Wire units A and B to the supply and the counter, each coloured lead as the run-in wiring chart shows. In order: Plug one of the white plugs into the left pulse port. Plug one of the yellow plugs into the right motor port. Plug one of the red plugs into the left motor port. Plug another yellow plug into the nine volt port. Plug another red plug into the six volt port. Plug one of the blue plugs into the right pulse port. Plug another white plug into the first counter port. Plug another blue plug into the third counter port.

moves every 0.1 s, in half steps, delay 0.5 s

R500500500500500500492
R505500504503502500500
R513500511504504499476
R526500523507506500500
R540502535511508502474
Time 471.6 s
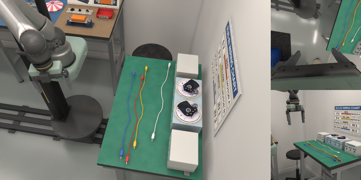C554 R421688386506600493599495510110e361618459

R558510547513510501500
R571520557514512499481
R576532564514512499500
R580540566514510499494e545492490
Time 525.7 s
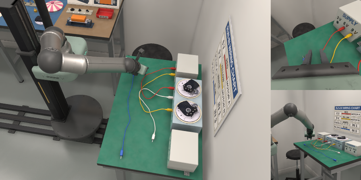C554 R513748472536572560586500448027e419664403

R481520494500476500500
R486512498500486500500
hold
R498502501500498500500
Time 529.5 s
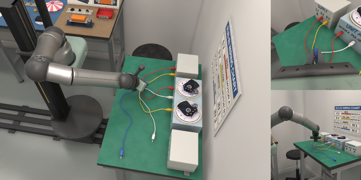C554 R516748442549571551572501431012e407670398

R533500422498538501500
R533500422498538501500
R533504422499538498500
R532510425499538498500
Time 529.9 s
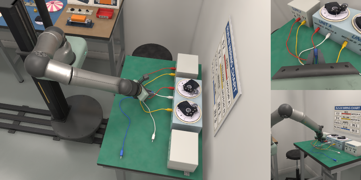C554 R524748425561571535550501413012e407666400

R528516430500538500500
R524520441498538501500
R516520451498534501500
R511516467500526500500
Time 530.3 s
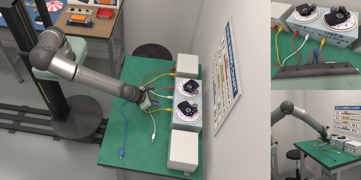C554 R532748408569571516523500403012e413660403

R505510479500516500500
R503504493498508501500
R502502499
hold
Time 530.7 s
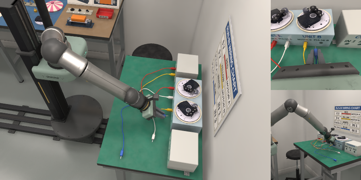C554 R537752393571571496495500400012e424656409

R500500500
hold
R503500500501498502500
R507502500
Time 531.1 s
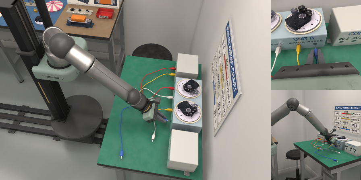C554 R539754389570571488484500401012e431654414

R510502500501500502500
R510500500
R512500499
R513500498
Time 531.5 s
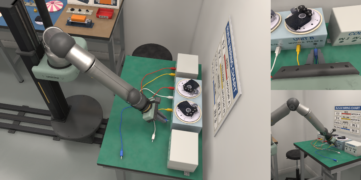C554 R539754389570571489484500401012e431654414

R516500498
R518500497
R518500497
R520500498499500498500
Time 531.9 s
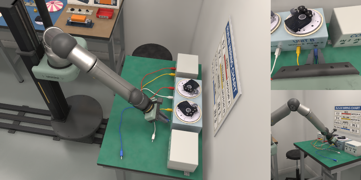C554 R541754389569572489484500401012e433654414

hold
hold
hold
R504500499
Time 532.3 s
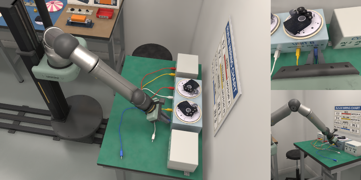C554 R543754389568572490484501401012e435655415

R498500501
hold
hold
R498500501500500500515
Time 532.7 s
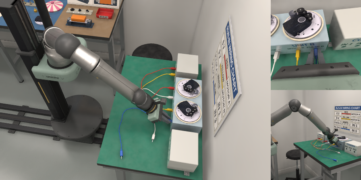C554 R544754389568572489484500401012e436656415

hold
hold
R500500500
hold
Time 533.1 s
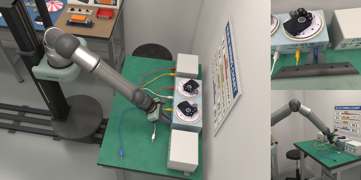C554 R544754389569572489484500401012e435656415

hold
R496490501
R491480501
R481476501500508500500
R474478499500516500500
R475484496500526500500
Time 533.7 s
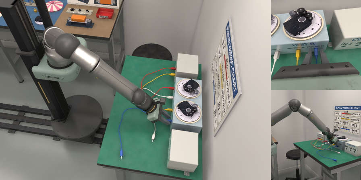C554 R544754389569572489484500401027e435655415

R476494490500536500500
R483498487500538500500
R488498484500538500500
R490500483500540500500
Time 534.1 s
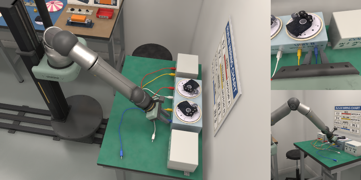C554 R541751389568572487482500402027e434652417

R491500487498540501500
R489498485498540501500
R489498485498540501500
R489500485498540501500
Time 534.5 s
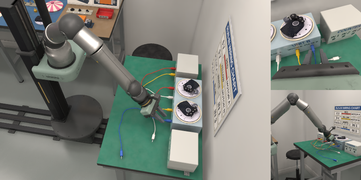C554 R536749387564572472459500409027e441642430

R491500487498538501500
R488502487500538500500
R488502487500540500500
R489500488498540501500
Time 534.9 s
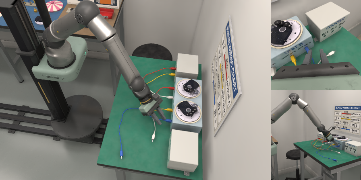C554 R534748384553572454434500425027e455640449

R490500490498538501500
R489502488498538501500
R489504488498540501500
R490512493497540500500
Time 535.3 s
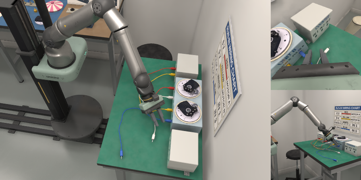C554 R531748381537572441415501447027e468647470

R487520492497538500500
R487526492498536501500
R491526494498534501500
R492522496500526500500
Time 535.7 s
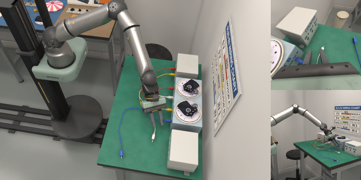C554 R529748378518572433403500474027e481665489

R494514499500516500500
R496504498500508500500
hold
hold
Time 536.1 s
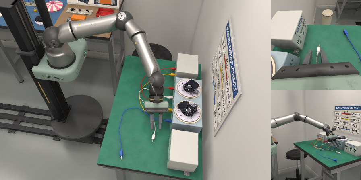C554 R526752376498571429400500503027e487685495

hold
R500512493500502500500
R498522484500504500500
R498528480500504500500
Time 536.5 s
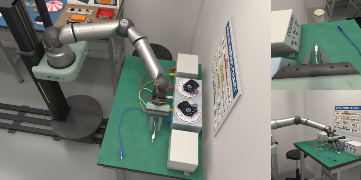C554 R525755376488571430402500517027e488693493

R496526481500504500500
R495522484
R497514490
hold
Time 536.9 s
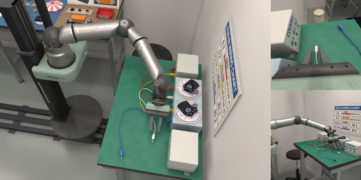C554 R525756375487571430402500518027e488694492

hold
R500500500500500500473
hold
hold
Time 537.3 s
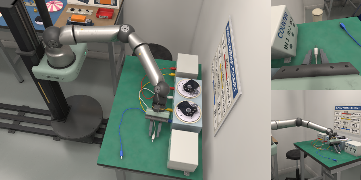C554 R524762371485571431402500521027e489698487

hold
hold
hold
R502486499500498500500
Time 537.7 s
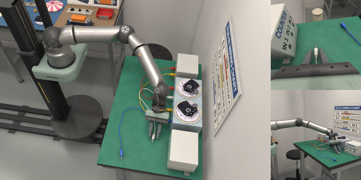C554 R524762370485571431402500521024e489699487

R502470499500494500500
R503458498500484500500
R506458495500472500500
R508466494500466500500
R510478493500464500500
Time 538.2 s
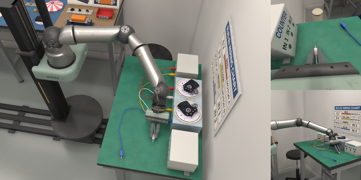C554 R524762370485571431402500521012e489699487

R511490492500464500500
R510498490500462500500
R509500491502462499500
R509500491502462499500
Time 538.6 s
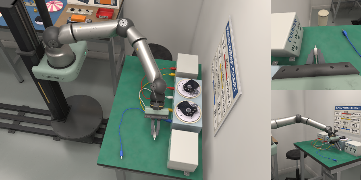C554 R525754369496571429400500505012e488689488

R510500493500462500500
R511500495500462500500
R509498496502462499500
R511498495502462499500
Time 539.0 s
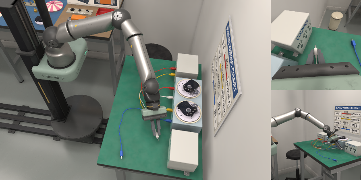C554 R527752368516571431403499477012e484672483

R511498495502462499500
R509500496502462499500
R506500495500462500500
R506502495500462500500
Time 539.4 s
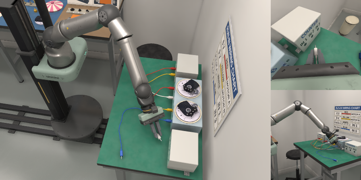C554 R529752366535571438413499450012e472655463

R506504495503462500500
R505504494503462500500
R505508496503462500500
R503514498503462500500
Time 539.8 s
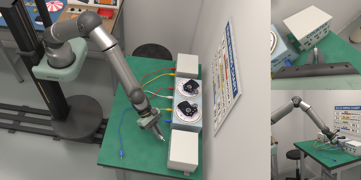C554 R531751365551570450431500428012e455647440

R502516499502462499500
R500514500502466499500
R500512500503476500500
R500510500501484502500
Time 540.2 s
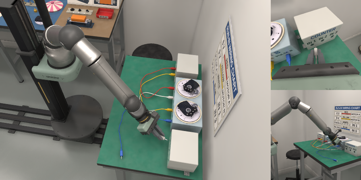C554 R533751364562571467454499411012e439650421

R498506501500492500500
hold
hold
hold
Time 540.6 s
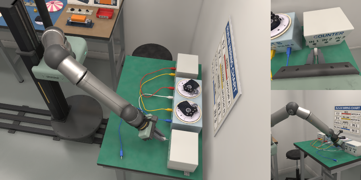C554 R534753364569570484478500402012e425662406

hold
hold
R504502499501500502500
R510502500501500504500
R512502499
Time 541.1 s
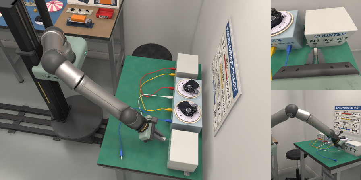C554 R534754364570570488484500401012e422666403

R512498499
R510500497
R513502498
R518502497
R519502496500500500500
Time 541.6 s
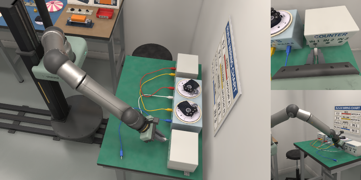C554 R535754364569572489484500401012e424666404

R519502496
R522502496
R518502497
hold
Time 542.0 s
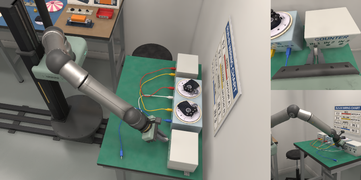C554 R537754364568572489484500401012e426666404

hold
R506502498
R500502500
R498502501
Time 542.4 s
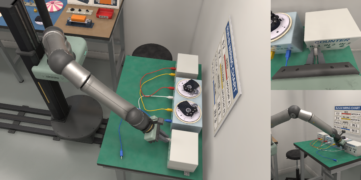C554 R539754363568573489484500401012e429668405

hold
hold
R500502500500498500515
hold
hold
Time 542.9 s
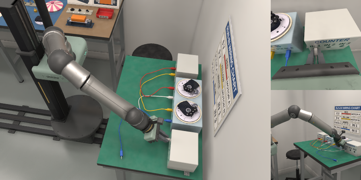C554 R539754364568572489484500401012e428667405

hold
hold
hold
R496490501
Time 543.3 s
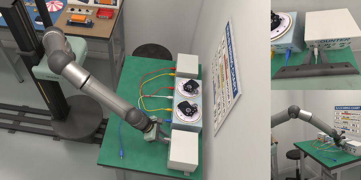C554 R539754364569572489484500401027e428668405

R488480501500502500500
R476474500500508500500
R466476500500516500500
R460484499500526500500
R456492494500532500500
R454496491500534500500
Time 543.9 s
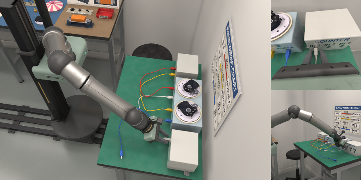C554 R539754364569572489484500401027e427667405

R450498489500536500500
R450500489500536500500
R452500488500536500500
R452502488500536500500
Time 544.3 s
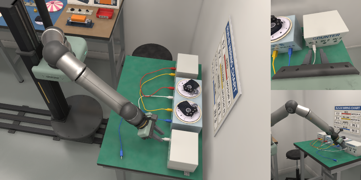C554 R532749363567572480472500404027e425657409

R450500489498536501500
R450500489500536503500
R451500491501536502500
R450500489500536500500
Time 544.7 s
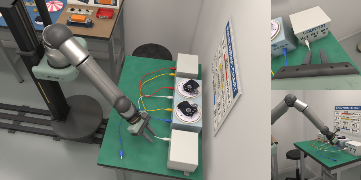C554 R521748361560571464448500415027e430646420

R449500490498536501500
R450502492498536501500
R450506492500536500500
R451514491500536500500
